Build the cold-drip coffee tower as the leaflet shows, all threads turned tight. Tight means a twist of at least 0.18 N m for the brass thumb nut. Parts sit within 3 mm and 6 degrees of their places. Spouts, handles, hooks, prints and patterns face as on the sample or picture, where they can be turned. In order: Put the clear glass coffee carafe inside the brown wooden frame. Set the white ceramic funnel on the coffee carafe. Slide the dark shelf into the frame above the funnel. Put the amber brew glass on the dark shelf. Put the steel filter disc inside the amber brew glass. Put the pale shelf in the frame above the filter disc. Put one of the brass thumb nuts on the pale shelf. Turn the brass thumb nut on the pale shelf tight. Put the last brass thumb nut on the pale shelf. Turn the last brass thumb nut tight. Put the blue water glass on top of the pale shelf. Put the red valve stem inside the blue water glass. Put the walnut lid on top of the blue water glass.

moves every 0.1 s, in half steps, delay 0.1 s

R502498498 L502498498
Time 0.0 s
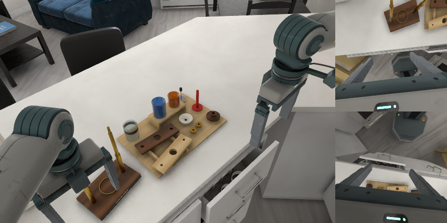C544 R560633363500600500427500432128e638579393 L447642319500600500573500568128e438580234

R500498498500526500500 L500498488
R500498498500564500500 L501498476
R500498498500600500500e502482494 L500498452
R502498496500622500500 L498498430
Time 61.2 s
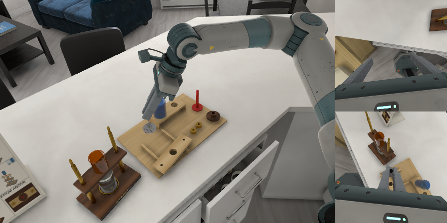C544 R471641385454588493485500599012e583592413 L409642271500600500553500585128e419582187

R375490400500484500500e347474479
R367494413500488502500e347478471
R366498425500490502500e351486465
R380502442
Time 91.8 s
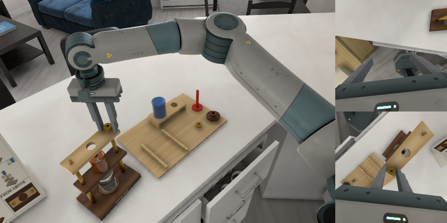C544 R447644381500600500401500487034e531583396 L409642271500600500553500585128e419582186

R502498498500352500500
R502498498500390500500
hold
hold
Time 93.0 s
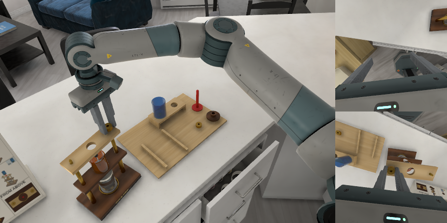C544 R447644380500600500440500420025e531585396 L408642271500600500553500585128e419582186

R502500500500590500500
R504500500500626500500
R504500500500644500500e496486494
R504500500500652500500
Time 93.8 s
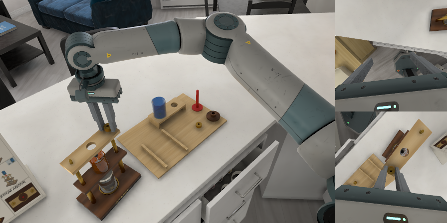C544 R446644380500600500406500533025e531581395 L408642270500600500553500585128e419582186

R504498500500654500500
R504498500500654500500
R504498500500654500500
R504500500500654500500
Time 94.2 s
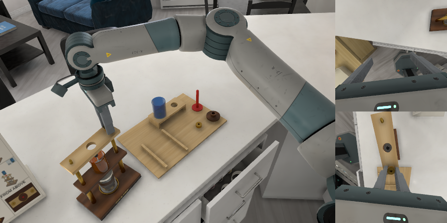C544 R446644380500600500460500592025e531578394 L408642271500600500553500585128e419582186

R504500500500654500500e494478488
R504498500500654500500
R504498500500656500500
R504498498500656500500
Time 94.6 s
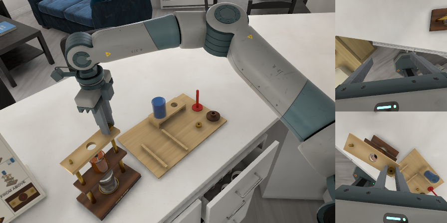C544 R446644381500600500539500592025e532574393 L409642271500600500553500585128e419582186

R504498498500654500500
R504498498500654500500
R504498498500654500500e492478486
R504498498500654500500
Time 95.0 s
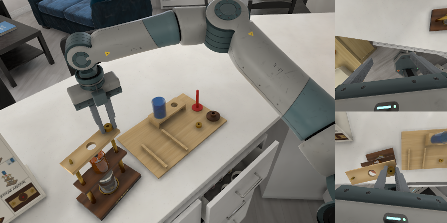C544 R446644381500600500590500543025e531571392 L409642271500600500553500585128e419582186

R504498498500654500500
R504498498500654500500e493472482
R504498498500648500500
R504498498500610500500
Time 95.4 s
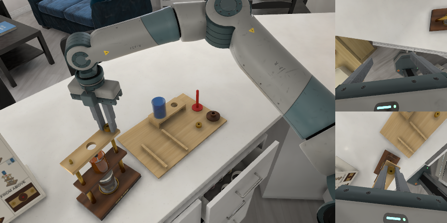C544 R447644381500600500593500463025e531567390 L409642271500600500553500585128e419582186

hold
hold
hold
hold
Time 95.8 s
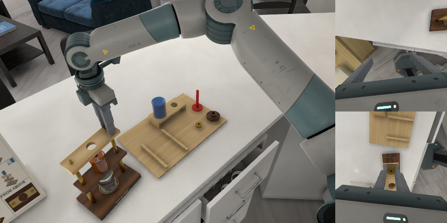C544 R447644381500600500566500425025e531564388 L409642271500600500553500585128e419582186

hold
R502498498500500500510
R502498498500500500509
hold
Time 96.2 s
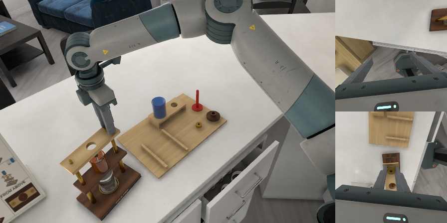C544 R447644380500600500566500425034e531564388 L409642271500600500553500585128e419582186

hold
R504500500500492500500
R504500500500456500500
R504498500500410502500
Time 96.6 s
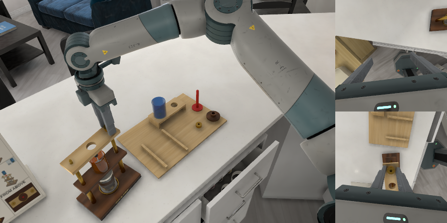C544 R447644380500600500569500428034e531564389 L409642271500600500553500585128e419582186

R504498500500374502500
R502498500500356502500
R504498500500350500500e492532510
R502498500500348500500
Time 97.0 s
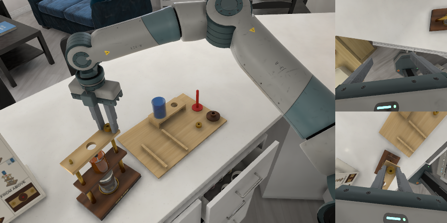C544 R447644380500600500598500479034e532568391 L409642271500600500553500585128e419582186

R502498500500346500500
R502498500500346500500
R504498500500346500500
R504500500500346500500e494526506
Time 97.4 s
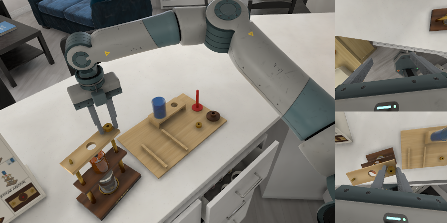C544 R447644381500600500576500565034e531573393 L409642271500600500553500585128e419582186

R504498500500346500500
R502498498500346500500
R502498498500346500500
R502498500500346500500
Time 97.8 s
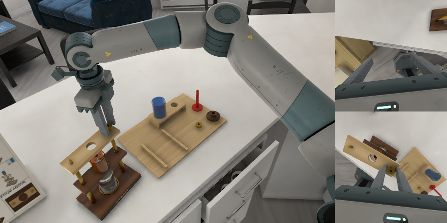C544 R447644381500600500504500600034e531576394 L409642271500600500553500585128e419582186

R502498500500346500500e494524504
R504500500500346500500
R504498498500346500500
R504498498498346500500
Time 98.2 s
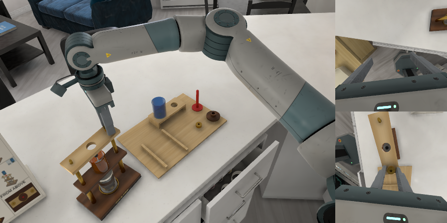C544 R447644381500600500430500571034e531580395 L409642271500600500553500585128e419582186

R502498500500346500500e492516500
R502498500500346500500
R502498500500346500500
R504498498500346500500
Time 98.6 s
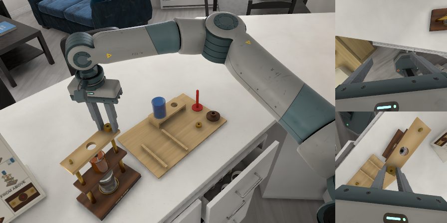C544 R447644381500600500400500508034e531581395 L409642271500600500553500585128e419582186

R504498500500346500500
R504500500500352500500
R502498500500390500500
hold
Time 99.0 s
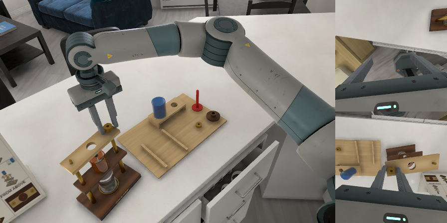C544 R447644381500600500425500434034e531584396 L409642271500600500553500585128e419582186

R502498498
R502498498500490500482
hold
hold
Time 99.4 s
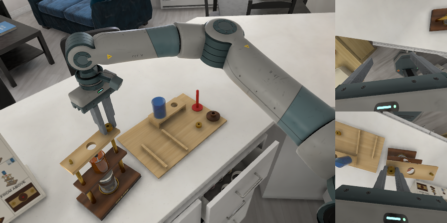C544 R446644381500600500439500421026e530585396 L409642271500600500553500585128e419582186

hold
R504498500500508500500
R504498500500546500500e496494496
R504498500500590500500
R504498500500626500500
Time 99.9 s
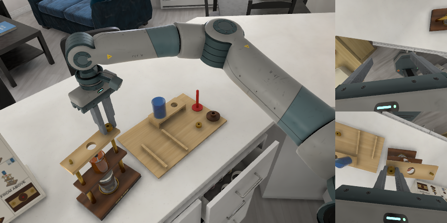C544 R446644381500600500436500424026e530585396 L409642271500600500553500585128e419582186

R504498500500644500500
R504498500500652500500e494482492
R504498500500654500500
R504498500500654500500
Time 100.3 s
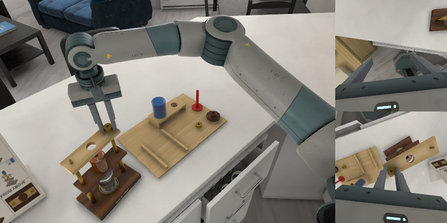C544 R446644381500600500400500493026e531582396 L409642271500600500553500585128e419582186

R504498500500654500500
R504498500500654500500
R504498500500654500500
R504498500500654500500e492480490
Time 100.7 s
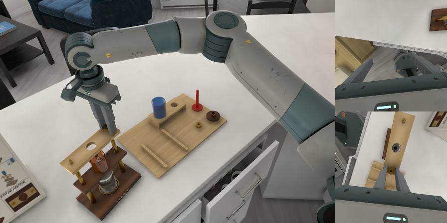C544 R446644381500600500420500560026e531580395 L409642271500600500553500585128e419582186

R504498500500654500500
R504498500500654500500
R504498500500654500500
R504498500500654500500
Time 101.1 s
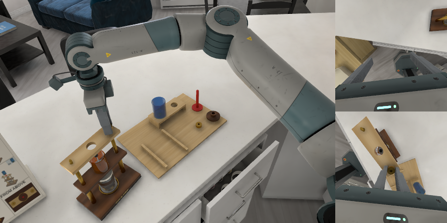C544 R446644381500600500500500600026e531576394 L408642271500600500553500585128e419582186

R504498500500654500500e494478488
R504498500500656500500
R504498500500656500500
R504498500500654500500
